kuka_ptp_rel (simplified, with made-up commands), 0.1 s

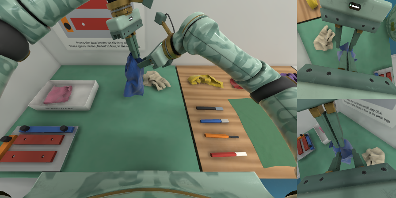R joints 80 29 -59 113 90 -78 36, 523 20 1044, 36 68 -63, 88 -47 0, 33. L joints 109 19 -77 77 149 -122 -14, 525 47 1079, -12 -23 -96, -88 48 0, 2. Torso joints 267. Base. Head 0 55. Camera 168 0 1290, 57 0 -82, 0 -100 0

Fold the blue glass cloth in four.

R: GRIP(28.5)
L: GRIP(5.1)
